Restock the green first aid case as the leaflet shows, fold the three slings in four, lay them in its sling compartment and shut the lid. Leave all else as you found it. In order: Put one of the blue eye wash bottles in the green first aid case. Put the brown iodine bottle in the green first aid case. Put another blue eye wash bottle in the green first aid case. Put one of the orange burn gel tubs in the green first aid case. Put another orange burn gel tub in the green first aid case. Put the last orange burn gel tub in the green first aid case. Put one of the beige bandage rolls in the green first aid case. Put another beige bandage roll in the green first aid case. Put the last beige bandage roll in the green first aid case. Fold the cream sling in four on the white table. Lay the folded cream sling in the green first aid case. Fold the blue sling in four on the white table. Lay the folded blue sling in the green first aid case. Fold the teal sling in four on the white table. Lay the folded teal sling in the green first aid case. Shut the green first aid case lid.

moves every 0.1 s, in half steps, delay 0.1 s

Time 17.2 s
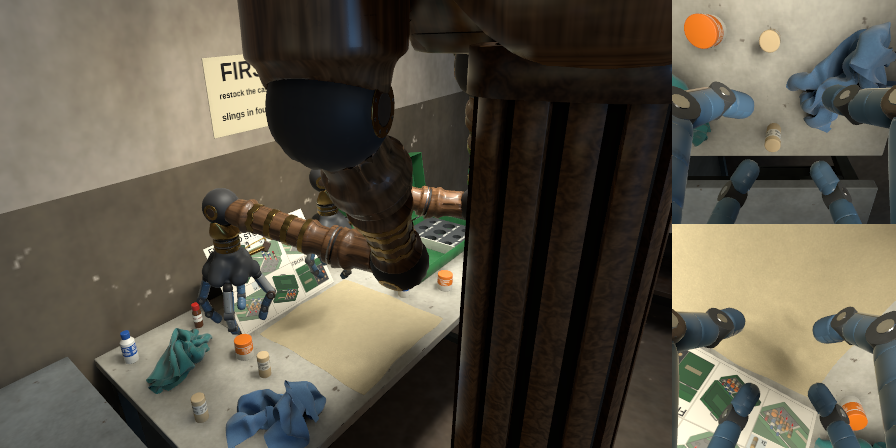C523 R490661549504600507419507442087t500441679i548500679m500548679r452500679e588609526 L432657485500600500600500505087t500558679i549500679m500451679r449500679e524600438

R472490474503510500500t500513499i496500499m500496499r504500499e476478535 L472492497500530500500t500490497i484500495m500516495r517500495
R475488474503512500500t500503499i495500498m500495498r505500498e476478535 L473492496501530499500t500496500i501500500m500499500r501500500
R473488473503512500500t500508497i484500495m500484495r516500495e473478535 L472492494503530500500t500492499i494500498m500506498r507500498
R473488473503510500500t500503500i500500501m500500501r500500501e470476535 L472492494501528501500t500500501i509500502m500491502r492500502
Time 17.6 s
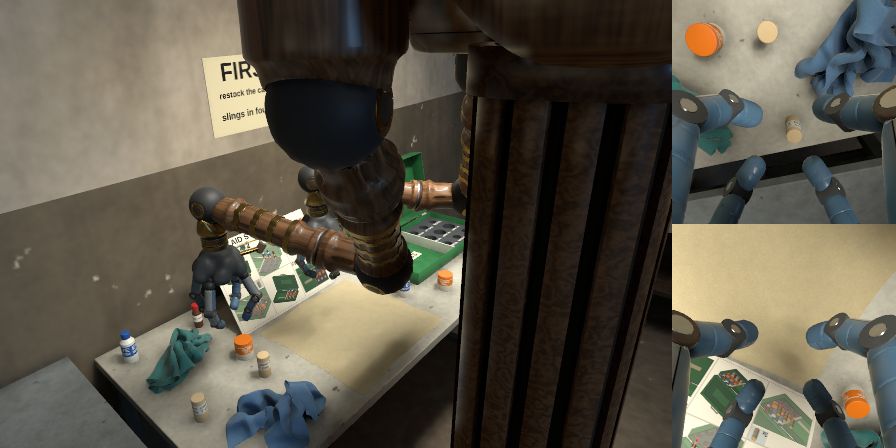C523 R483659543505599509413509451064t500455678i539500678m500539678r461500678e583605533 L425655485501600500598499478068t500547678i541500677m500459677r459500677e517602438

R473488473501510499500t500502501i504500502m500504502r496500502e469474534 L473492496500528500500
R473488473500510500500t500501502e466474534 L472492494500530500500i506500502m500494502
R472488474501510501500t500502499i497500498m500497498r503500498e464474532 L472492494500530500500r497500501
R473488473503510500500t500502500i501500500m500501500r499500500e463474531 L473490496501530501500
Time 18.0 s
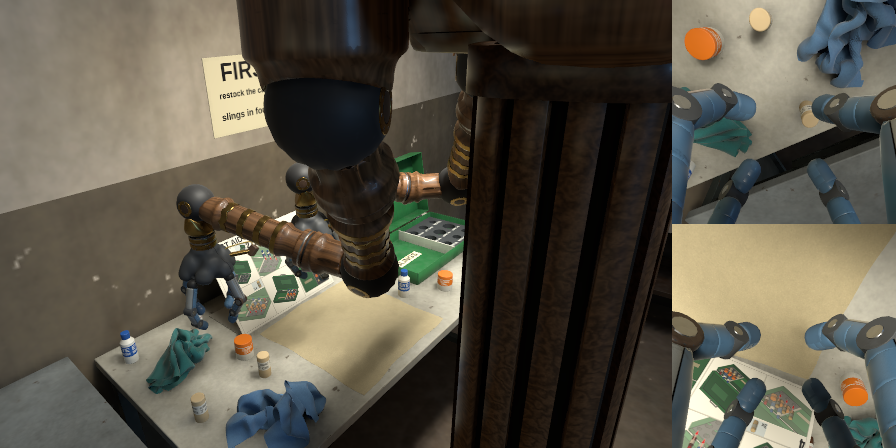C523 R477657538506599511410510458060t500459679i539500679m500539679r461500679e576600541 L418654484500600499590499456074t500547678i547500679m500453679r454500678e511603438

R473488473501510499500e459472529 L473490496503530500500
R473490473501510499500e457472528 L473492493501530499500
R473488473503510500500e457470528 L472492494500530500500
R473488473503510500500e456468527 L473492496500528500500
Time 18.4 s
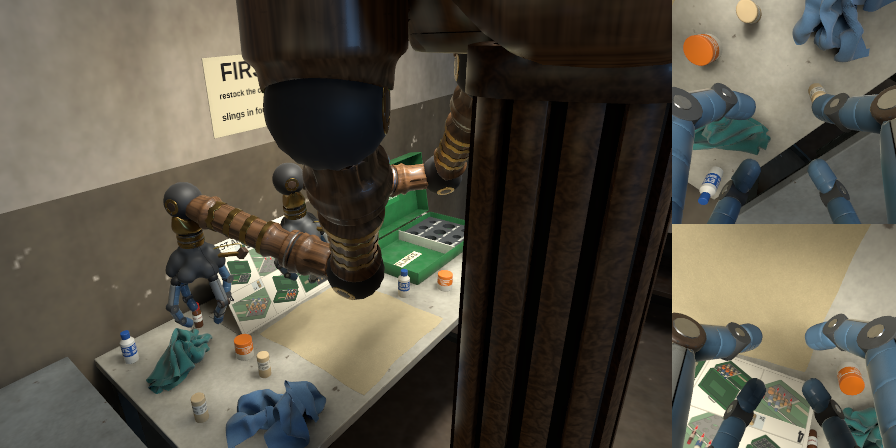C523 R471655532508599512407512466059t500460679i539500679m500539679r461500679e567594547 L412652483501600500577499436074t500547678i547500679m500453679r453500679e504604438

R473488473500512500500e455468525 L473492496501528501500
R472488474501512501500e455468522 L473492496501530501500
R472488474503510500500e452466519 L472492494500530500500
R473488473501510499500e449464519 L473490496500530500500
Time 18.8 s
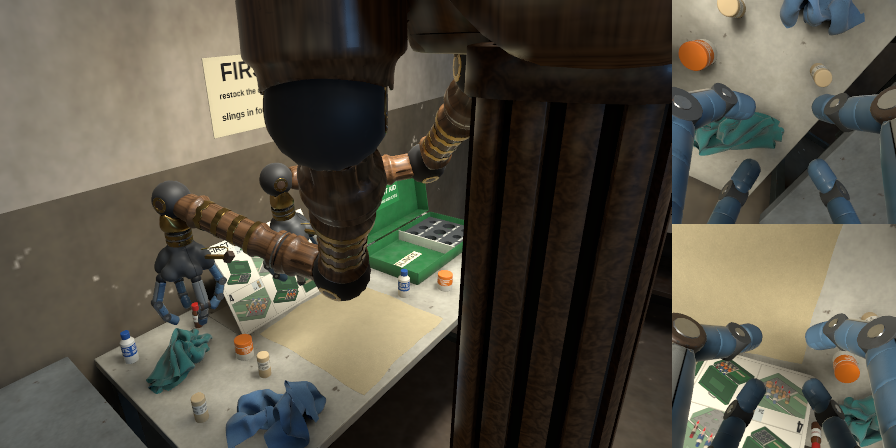C523 R465653528509599513404512474059t500460679i539500679m500539679r461500679e557587552 L407651483500600499562499422074t500547678i547500679m500453679r453500679e498604438

R473488473501510499500e449464517 L473492496501530501500
R473488473503510500500e449464514 L473492496503530500500
R473488473501510501500e449462514 L472490494501528499500
R473488473500510500500e452474505 L472490494500528500500
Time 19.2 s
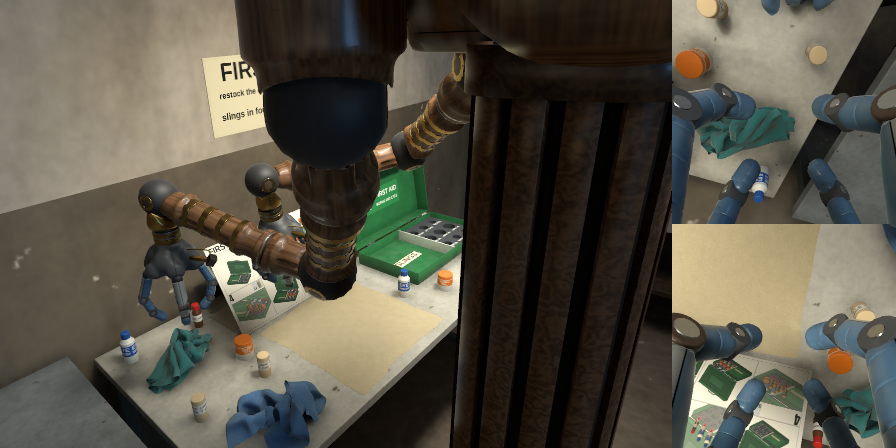C523 R458650521511598515402514483059t500460679i539500679m500539679r461500679e545579556 L399649483501600500540500408074t500547678i547500679m500453679r453500679e491604438

R472488474501512499500e452480500 L473492496501530501500
R472488474503512500500e449472500 L473492496501530501500
R473488476503510500500e455474500 L475492494501528501500
R478490477503508500500e462488493 L477492497500524500500
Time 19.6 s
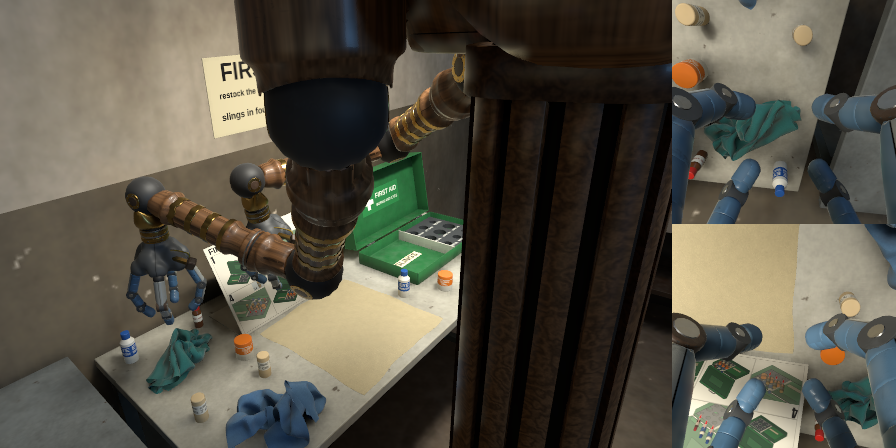C523 R452648516513598515401514492059t500460679i539500679m500539679r461500679e535572557 L393647482500600500518500402074t500547678i547500679m500453679r453500679e485603438

R485492482500506500500 L483494494500518500500
R490494487500504500500 L490494496501512501500
R496496493 L496498496
hold
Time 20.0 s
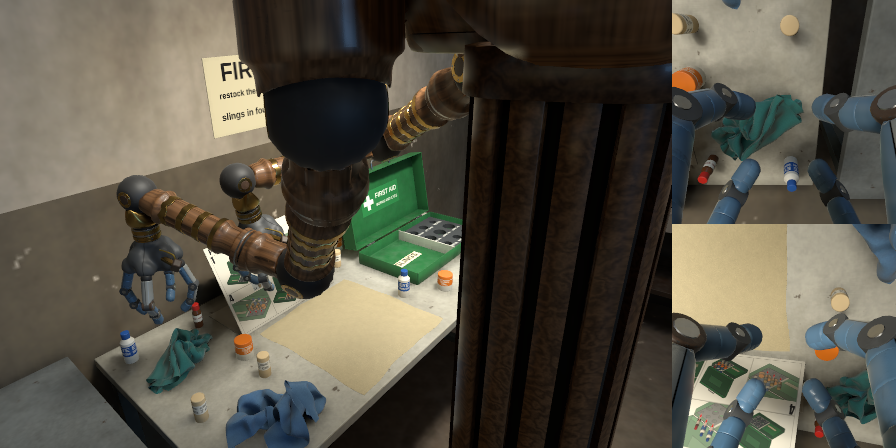C523 R449647513514598515401515496059t500460679i539500679m500539679r461500679e529571555 L390647482500600500505500400074t500547678i547500679m500453679r453500679e481602438

L500498497500500500500
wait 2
L501500496
R501498496
R501496493 L503498494
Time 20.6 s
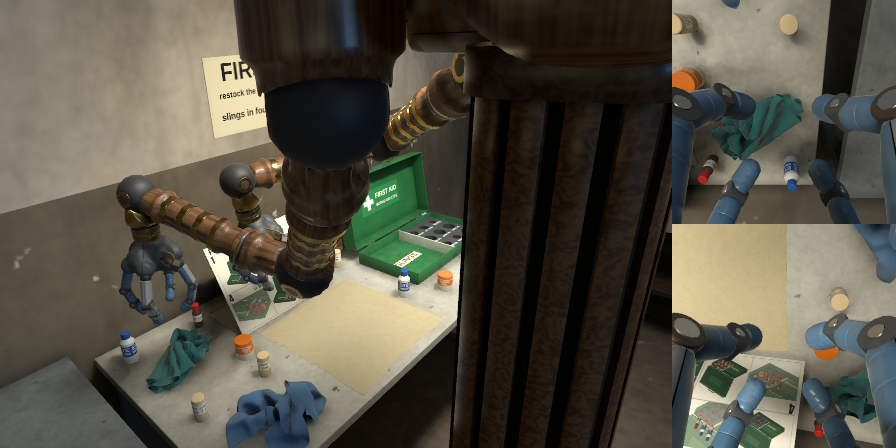C523 R449647513514598515401515496059t500460679i539500679m500539679r461500679e529571555 L389646482500600500505500400074t500547678i547500679m500453679r453500679e481602438

L503498494
R501498496
hold
hold
B502500500
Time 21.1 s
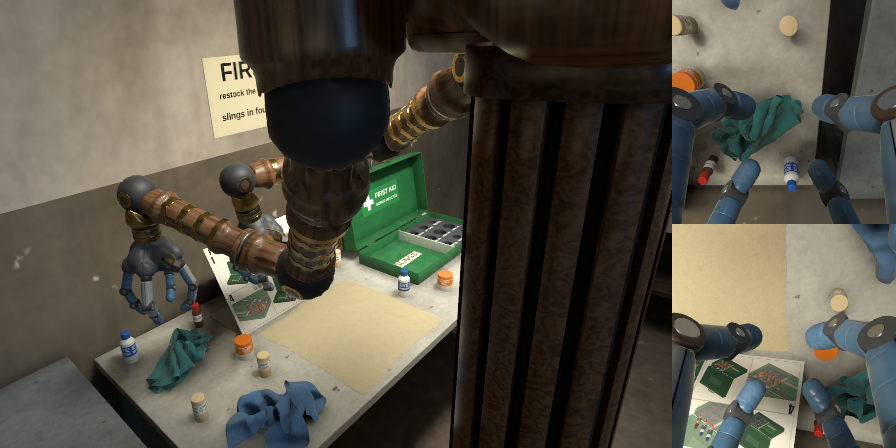C523 R449646513514598515401515496059t500460679i539500679m500539679r461500679e528571555 L390647481500600500505500400074t500547678i547500679m500453679r453500679e481603438

B508500500
B513500500
B511500500
hold
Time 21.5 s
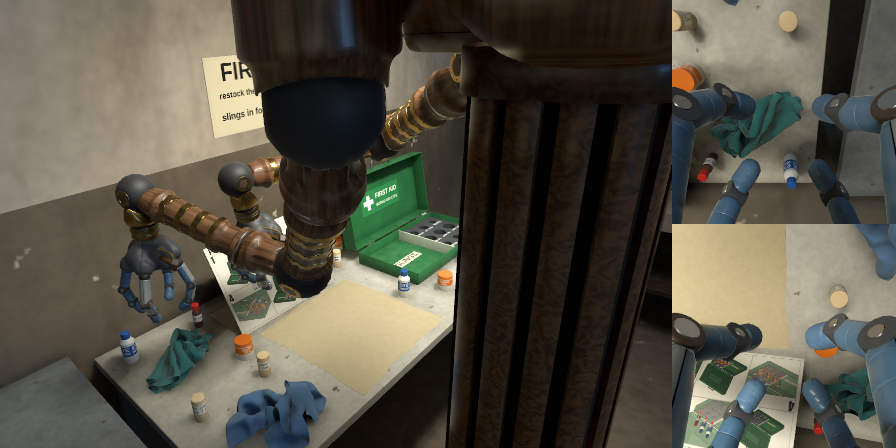C523 R447646514514598515401515496059t500460679i539500679m500539679r461500679e526571557 L388646483500600500505500400074t500547678i547500679m500453679r453500679e479603440

B502500500
hold
L506494492 B502500500
B503500500
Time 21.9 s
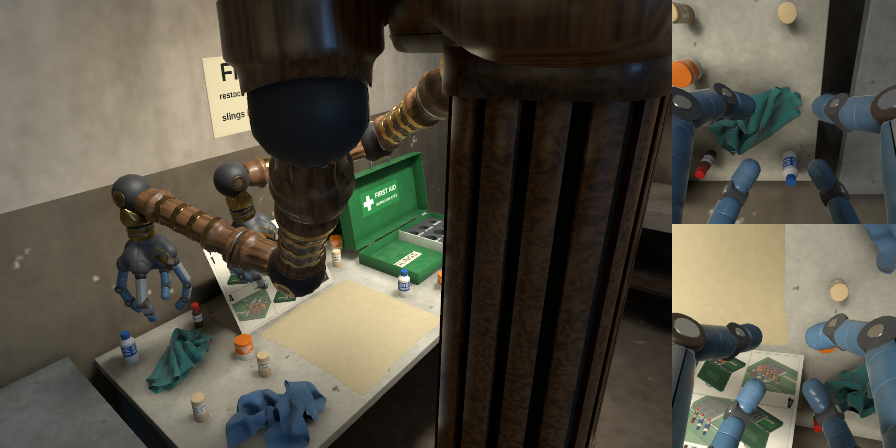C523 R445646515514598515401515496059t500460679i539500679m500539679r461500679e525571558 L386646484500600500505500400074t500547678i547500679m500453679r453500679e478603441

B504500500
B505500500
B507500500
B507500500
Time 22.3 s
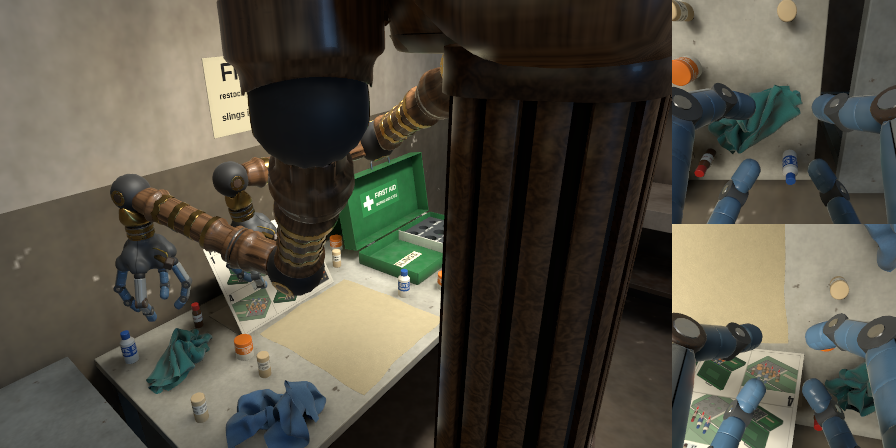C523 R444646517514598515401515496059t500460679i539500679m500539679r461500679e523571558 L384647485500600500505500400074t500547678i547500679m500453679r453500679e476603442

B507500500
B508500500
B508500500
B509500500
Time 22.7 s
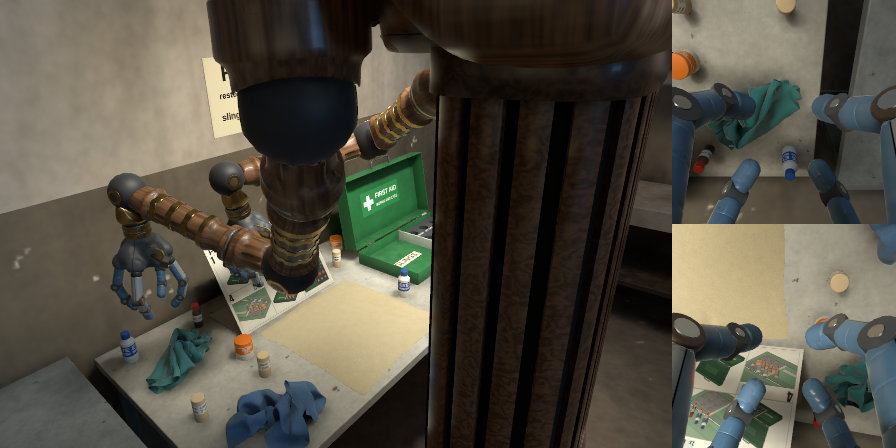C523 R441646518514598515401515496059t500460679i539500679m500539679r461500679e521571561 L382646487500600500505500400074t500547678i547500679m500453679r453500679e473603444

B510500500
B510500500
B510500500
B510500500
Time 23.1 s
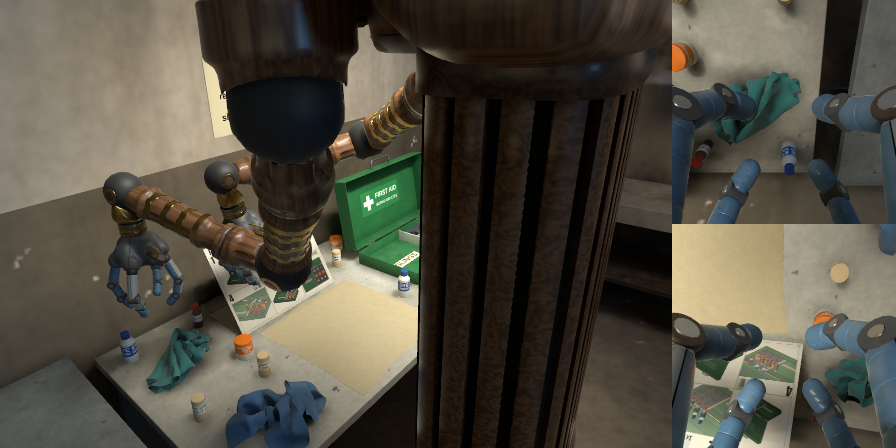C523 R438646521514598515401515496059t500460679i539500679m500539679r461500679e517571563 L379647489500600500505500400074t500547678i547500679m500453679r453500679e470603446

B510500500
B511500500
B511500500
B510500500
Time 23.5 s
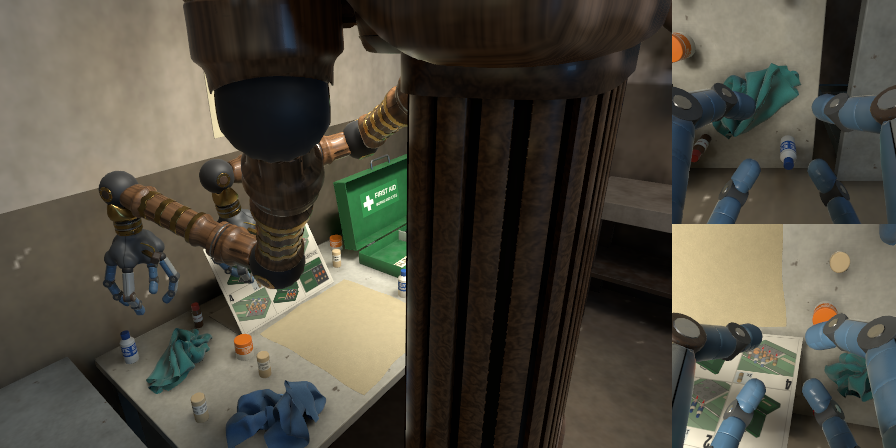C523 R434646523514598515401515496059t500460679i539500679m500539679r461500679e513571566 L375646492500600500505500400074t500547678i547500679m500453679r453500679e466603449

B510500500
B510500500
B510500500
B509500500
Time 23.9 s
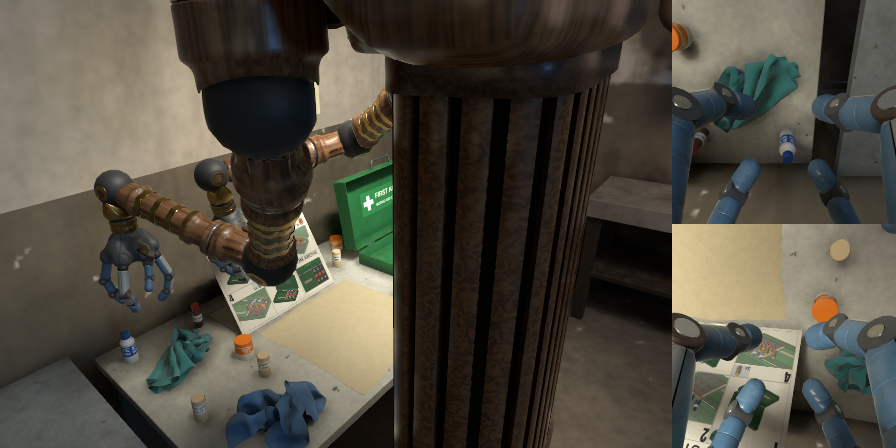C523 R430646526514598515401515496059t500460679i539500679m500539679r461500679e510571568 L371647495500600500505500400074t500547678i547500679m500453679r453500679e462603452

B508500500
B508500500
B508500500
B507500500
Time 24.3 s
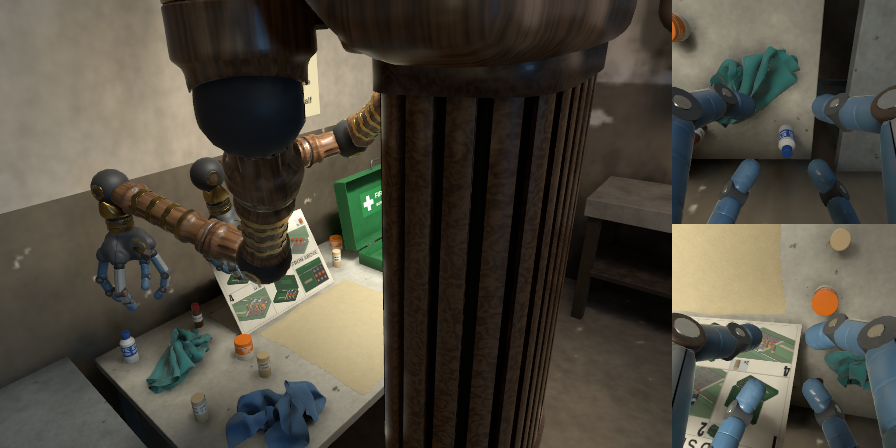C523 R427646528514598515401515496059t500460679i539500679m500539679r461500679e507571571 L368647497500600500505500400074t500547678i547500679m500453679r453500679e459603454

B506500500
B505500500
B504500500
B503500500
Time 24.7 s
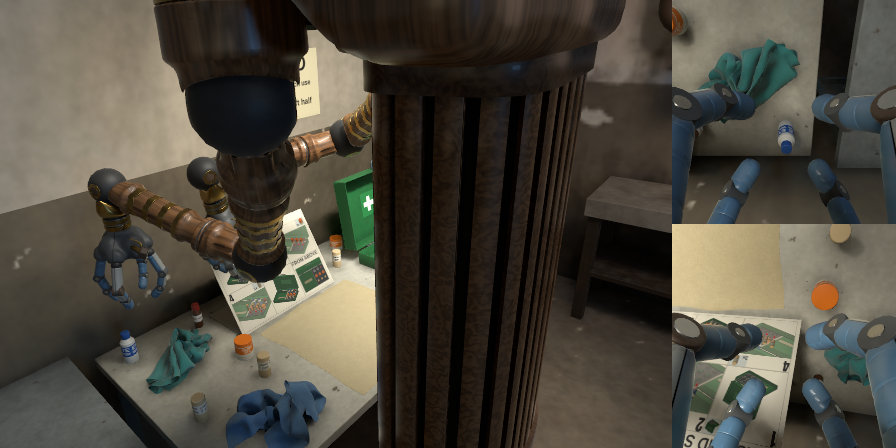C523 R425646530514598515401515496059t500460679i539500679m500539679r461500679e504571572 L365647499500600500505500400074t500547678i547500679m500453679r453500679e457603455

B503500500
hold
hold
hold
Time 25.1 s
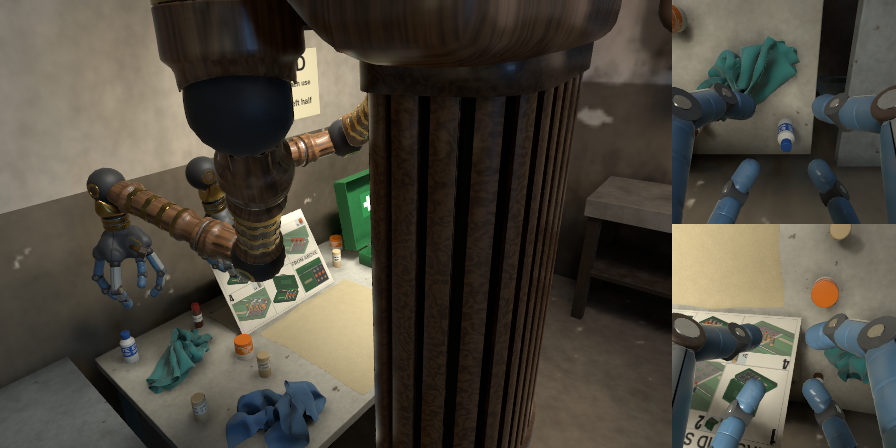C523 R424646531514598515401515496059t500460679i539500679m500539679r461500679e503571573 L365646499500600500505500400074t500547678i547500679m500453679r453500679e456603456

hold
hold
hold
hold
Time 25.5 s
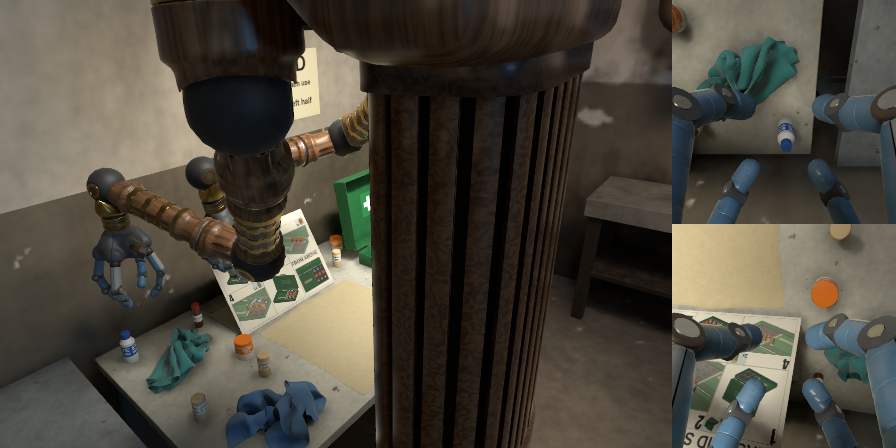C523 R424646531514598515401515496059t500460679i539500679m500539679r461500679e503571573 L365647499500600500505500400074t500547678i547500679m500453679r453500679e456603456

hold
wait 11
R500500497 L500500497
R500510497e496510499 L500510497e494506503
R501524496e496526499 L501524496e494522503
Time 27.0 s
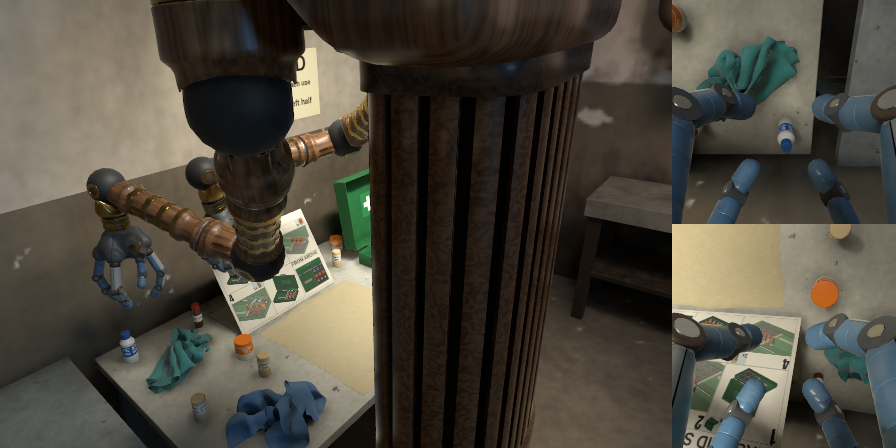C523 R424647531514598515401515496059t500460679i539500679m500539679r461500679e503571573 L364647500500600500505500400074t500547678i547500679m500453679r453500679e456603456

R501538496e497538497 L501538496e494534503
R500548497e497544497 L500548497e496538501
R500546497e497544497 L500548497e496538501
R500538497e497540500 L501540499e494538503
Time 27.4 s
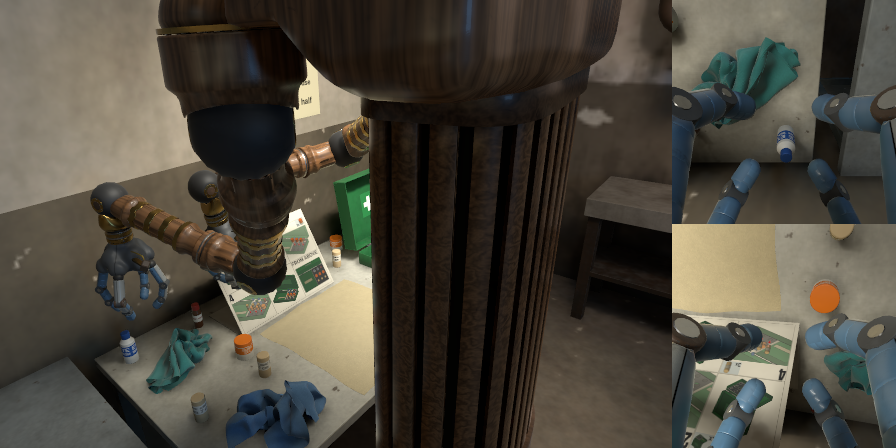C523 R424655531514598515401515496059t500460679i539500679m500539679r461500679e503579573 L364655499500600500505499400074t500547678i547500679m500453679r453500679e456610456

R500536497e497540500 L503536497e494538503
R501538496e497540500 L501538496e494538503
R501538496e497540500 L500538497e496536504
R500538497e496540499 L500538497e494536506
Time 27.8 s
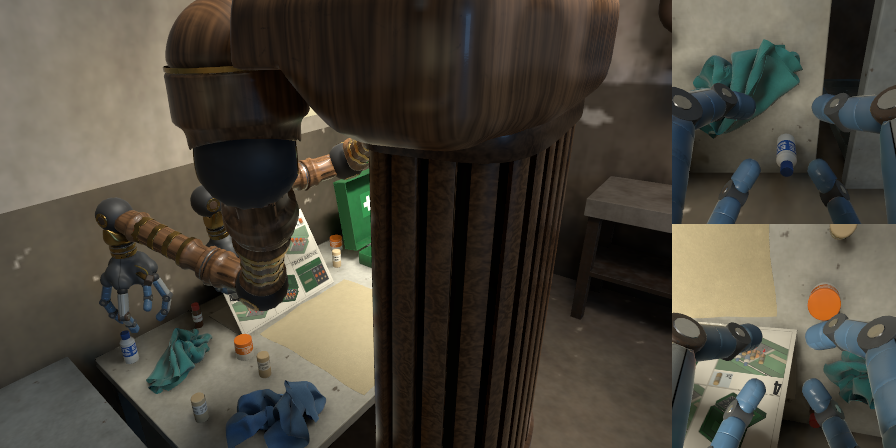C523 R424665531514598515401515496059t500460679i539500679m500539679r461500679e503588573 L365666499500600500505500400074t500547678i547500679m500453679r453500679e456620456

R500532497e497538500 L500532497e494536506
R501520499e496528501 L500520497e493526507
hold
L501498496
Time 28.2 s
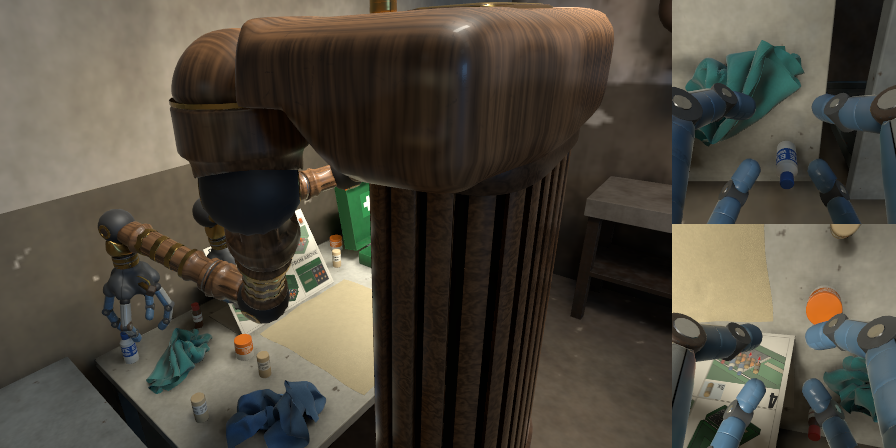C523 R424671531514598515401515496059t500460679i539500679m500539679r461500679e503596573 L364672500500600500505500400074t500547678i547500679m500453679r453500679e456628456

R501498496
L501500496
hold
L497500500
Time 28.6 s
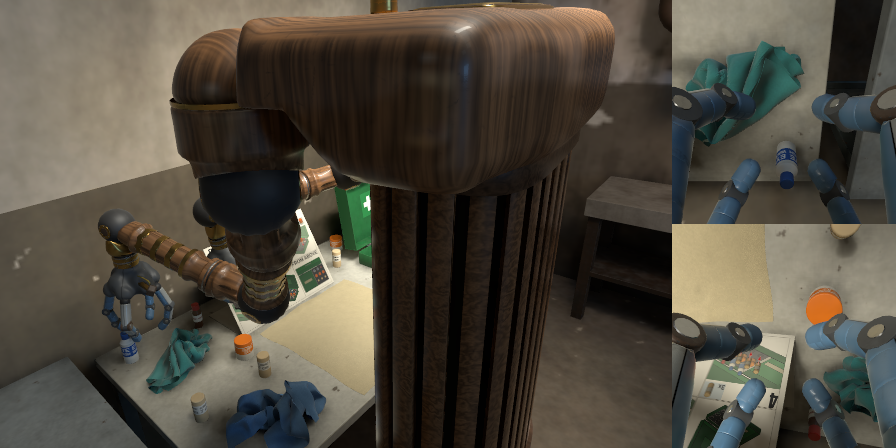C523 R424671531514598515401515496059t500460679i539500679m500539679r461500679e503596573 L365671499500600500505500400074t500547678i547500679m500453679r453500679e456628456

L491502506
L483506514
L469510525
R500498497 L456514535
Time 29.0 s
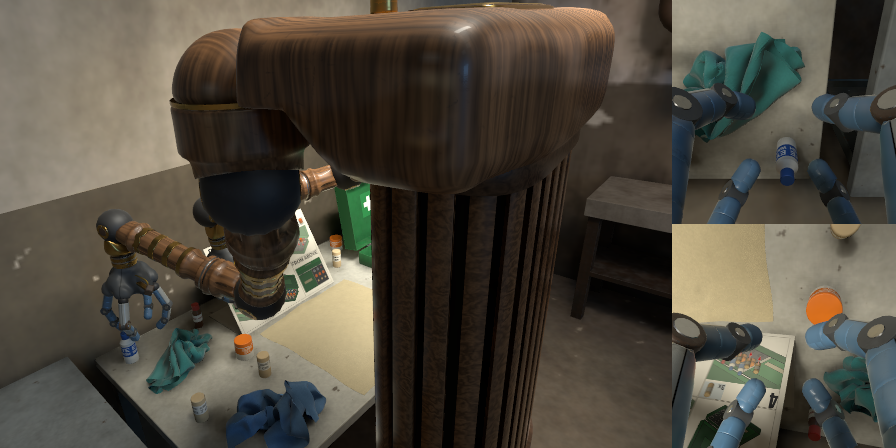C523 R424671531514598515401515496059t500460679i539500679m500539679r461500679e503596573 L361673502500600499505499400074t500547678i547500679m500453679r453500679e454626458

L446516542
L443516548
L443516548e438444528
L446516545
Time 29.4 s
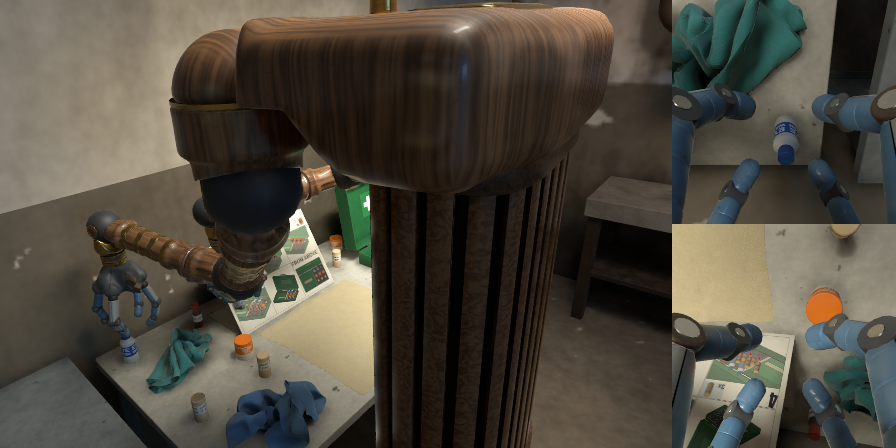C523 R424671531514598515401515496059t500460679i539500679m500539679r461500679e503596573 L351676511501600499505499400074t500547678i547500679m500453679r453500679e442618463

L452514542
L462510532
L474504520
L487500510
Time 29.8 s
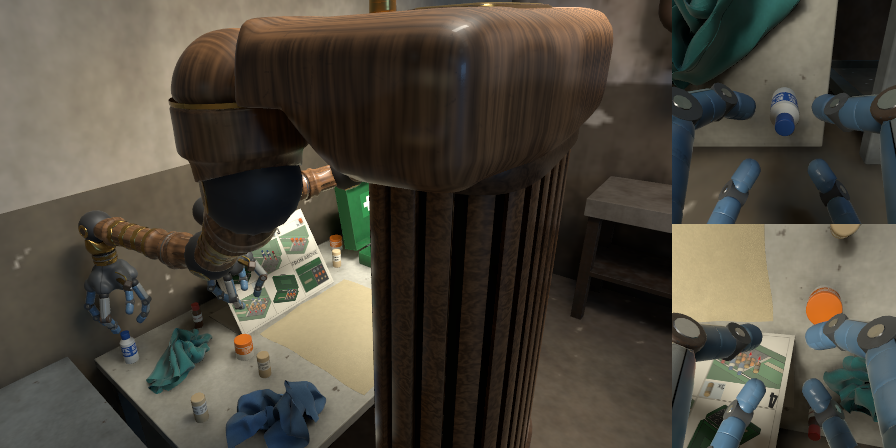C523 R424671531514598515401515496059t500460679i539500679m500539679r461500679e503596573 L340680520501600498505498400074t500547678i547500679m500453679r453500679e429606466

hold
hold
hold
hold
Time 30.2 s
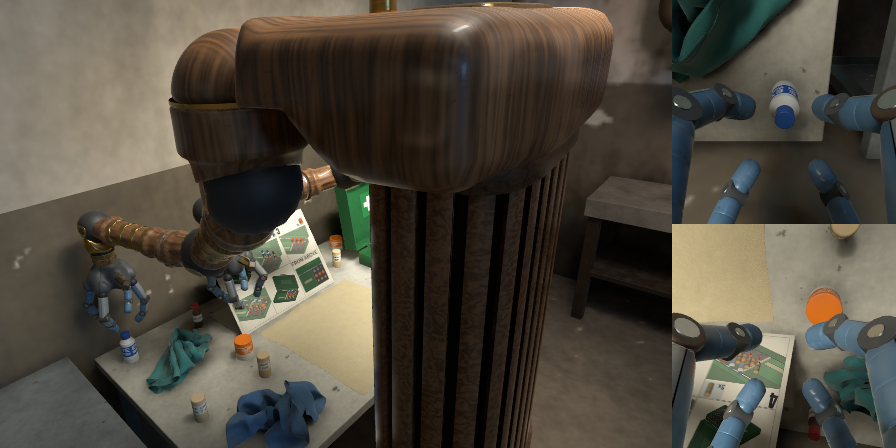C523 R424671531514598515401515496059t500460679i539500679m500539679r461500679e503596573 L338680522500600499505499400074t500547678i547500679m500453679r453500679e427605467

hold
hold
L500498497
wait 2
L500504497t500499501i497500500m500503500r502500500
L500512497t500496501i494500500m500506500r505500500
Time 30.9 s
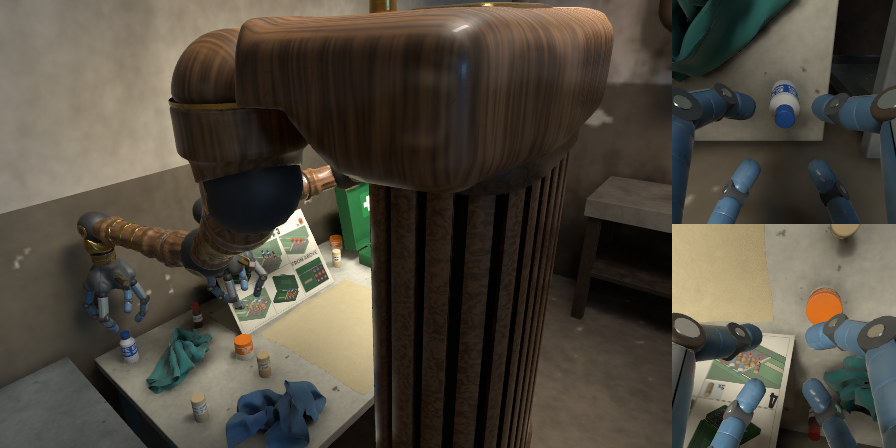C523 R424671531514598515401515496059t500460679i539500679m500539679r461500679e503596573 L338680522500600500505500400074t500547678i547500679m500453679r453500679e427605466

L500522497t500495500r505500500
L500532497t500494500i494500500m500506500r505500500
L500540497t500498500i499500500m500501500r501500500
L500546497t500494498i491500497m500509497r509500497
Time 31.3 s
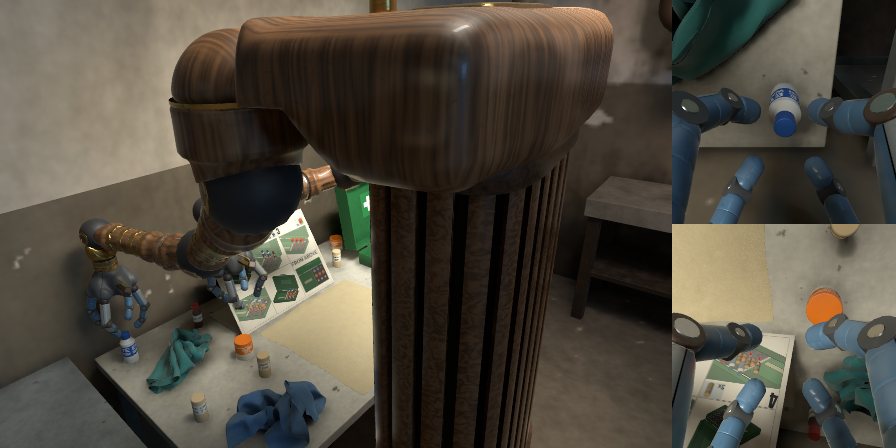C523 R424671531514598515401515496059t500460679i539500679m500539679r461500679e503596573 L337687522500600499505499400062t500541679i541500679m500459679r458500679e425605465

L500548497t500498500i499500500m500502500r502500500
L500546497t500495498i494500498m500506498r506500498
L501542499t500492497i489500496m500511496r511500496
L500536497t500501501i502500501m500498501r499500501
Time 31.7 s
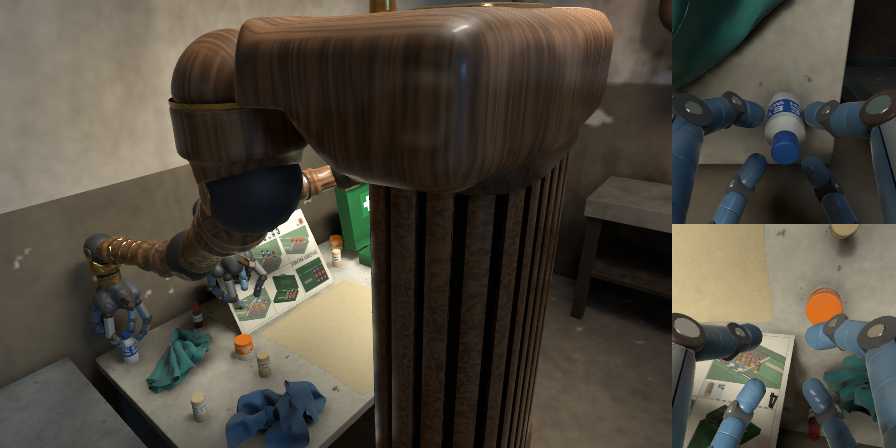C523 R424671531514598515401515496059t500460679i539500679m500539679r461500679e503596573 L337698523501600499505499400052t500537678i536500678m500465678r463500677e420604463

L501522496t500504502
L501512496
hold
hold
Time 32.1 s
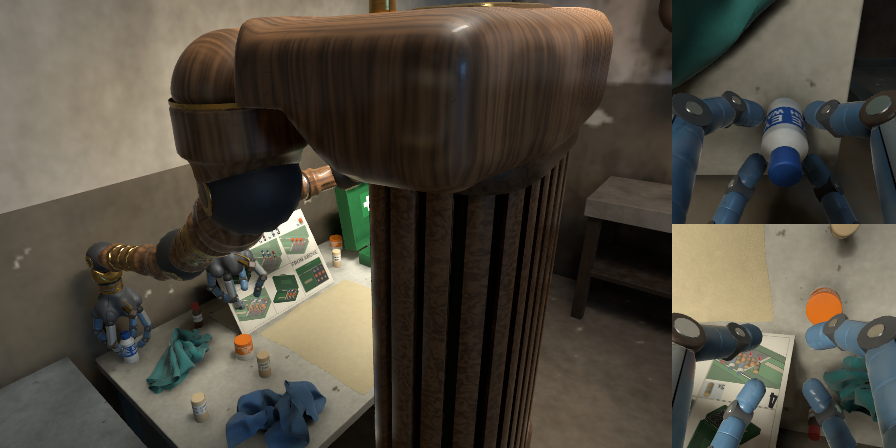C523 R424671531514598515401515496059t500460679i539500679m500539679r461500679e503596573 L337703523500600499505499400056t500538679i538500679m500462679r462500679e416603461

hold
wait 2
L503498494
L504496493
L506496492
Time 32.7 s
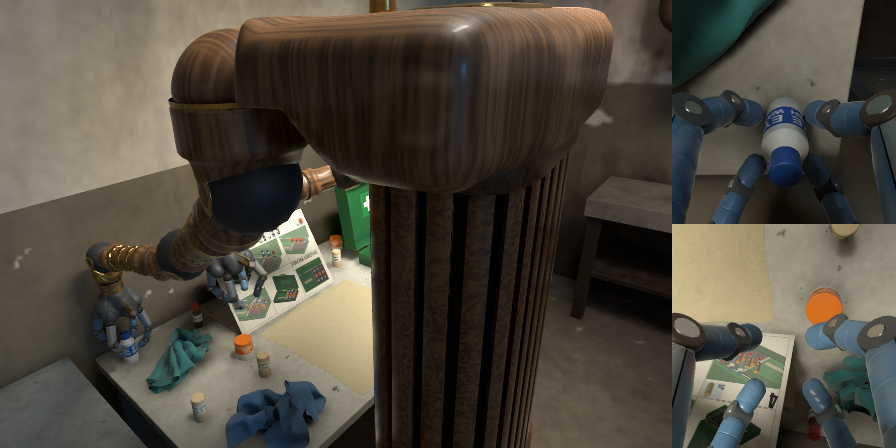C523 R424671531514598515401515496059t500460679i539500679m500539679r461500679e503596573 L337703523500600500505500400057t500539679i538500679m500462679r462500679e416603461

hold
hold
hold
Lt500495500i495500500m500505500r505500500
hold
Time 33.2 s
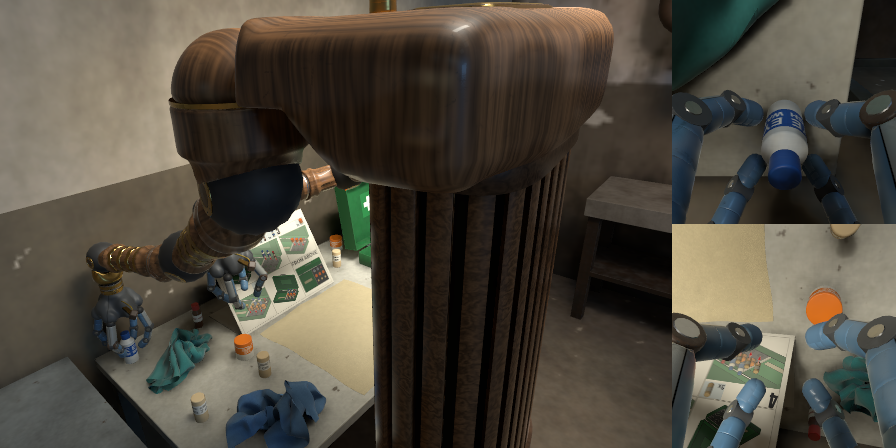C523 R424671531514598515401515496059t500460679i539500679m500539679r461500679e503596573 L337703523500600500505500400057t500539679i538500679m500462679r461500679e418604461

Lt500495500i495500500m500506500r505500500
Lt500495500i494500500m500506500r505500500
Lt500495500i495500500m500506500r505500500
Lt500495500i494500500m500506500r505500500
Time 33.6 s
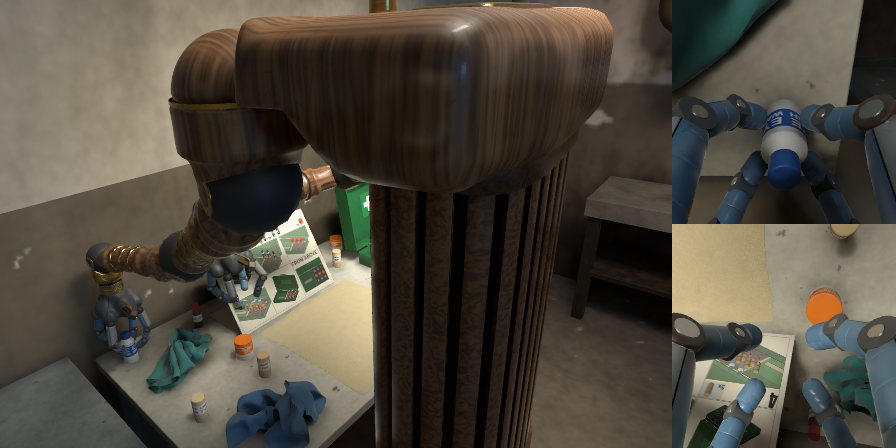C523 R424671531514598515401515496059t500460679i539500679m500539679r461500679e503596573 L337703523500600500505500400045t500533679i533500679m500468679r467500679e418604461

Lt500495500i494500500m500506500r505500500
Lt500497500i494500500m500506500r505500500
Lt500500499i499500499m500501499r502500499
Lt500494497i491500496m500509495r508500496
Lt500488494i484500491m500517491r515500492
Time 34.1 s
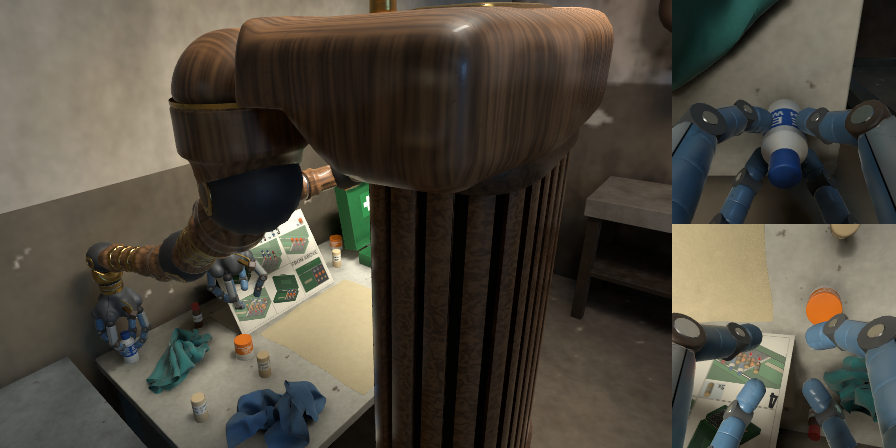C523 R424671531514598515401515496059t500460679i539500679m500539679r461500679e503596573 L337703523500600500505500400036t500529680i528500680m500473680r472500680e418604461

Lt500484492i478500488m500522488r521500489
Lt500485493i479500489
hold
Lm501521489
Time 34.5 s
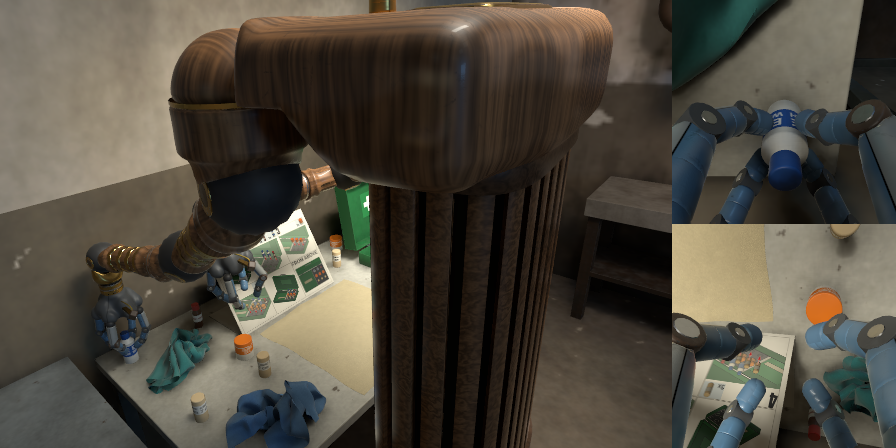C523 R424671531514598515401515496059t500460679i539500679m500539679r461500679e503596573 L337703523500600500505500400033t500527678i526500678m499474679r473500678e418604461

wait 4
L503494497
hold
hold
hold
L503488494
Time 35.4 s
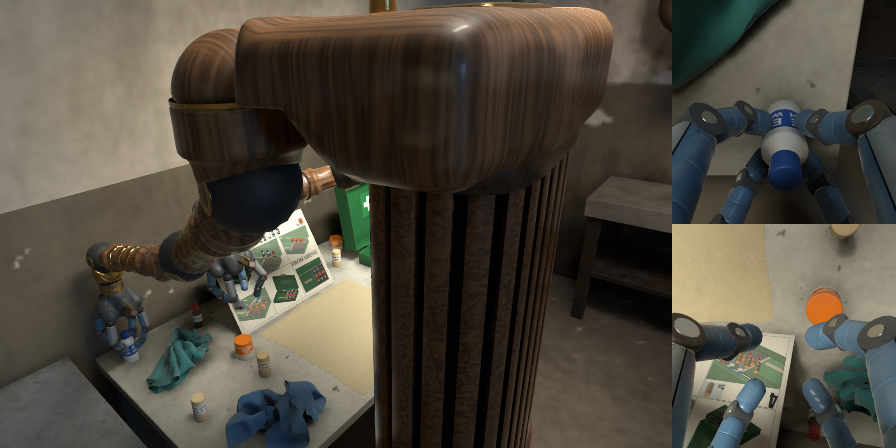C523 R424671531514598515401515496059t500460679i539500679m500539679r461500679e503596573 L337703523500600500505500400033t500527679i526500678m500474679r473500678e418604461

L503476494
L504460496
L504444493e517494514
L509432492
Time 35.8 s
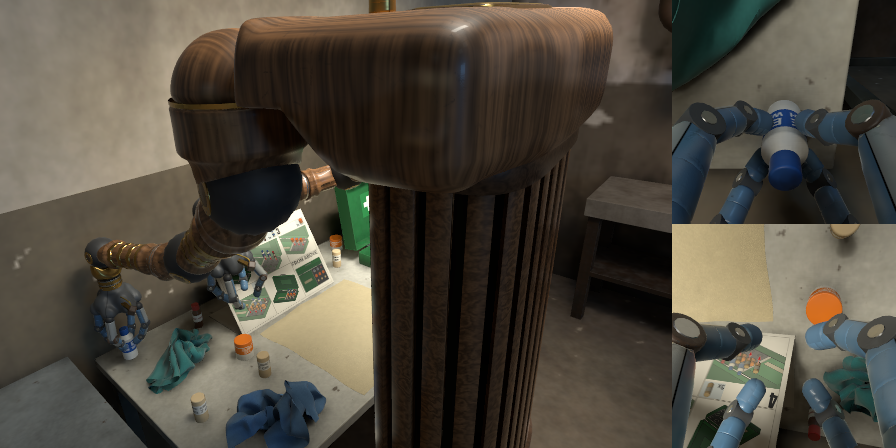C523 R424671531514598515401515496059t500460679i539500679m500539679r461500679e503596573 L337698523500600500505500400033t500527679i526500678m500474679r473500678e421605462

L513426487
L524432473
L534442461i480502490m502521489r520499490
L543454452
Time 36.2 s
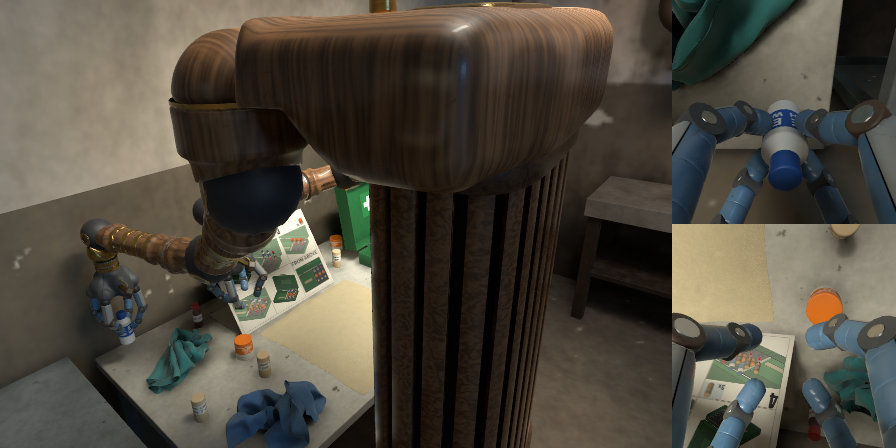C523 R424671531514598515401515496059t500460679i539500679m500539679r461500679e503596573 L340683520500600500505500400033t500527679i526500678m500474679r473500678e431609465

L547460448e548532492
L548464447e547530490
L548464447e541528488
L548464447e535526485
